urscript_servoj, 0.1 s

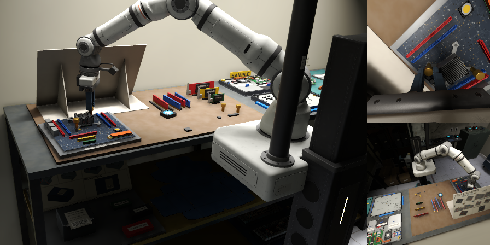R joints -43 54 69 0 55 165, 563 466 935, 3 2 -100, -85 52 -1, 18. Torso joints 554. Base. Camera -696 832 1430, 78 -48 -39, -50 -86 6
servoj([-0.7493, 0.9478, 1.1958, -0.0074, 0.9656, 2.8754])
rq_move(213)
set_torso([0.554])
set_base([0.000, 0.000, 0.0000])

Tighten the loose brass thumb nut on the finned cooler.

servoj([-0.7499, 0.9483, 1.1954, -0.0092, 0.9655, 2.9245])
rq_move(178)
set_base([0.000, 0.000, 0.0001])
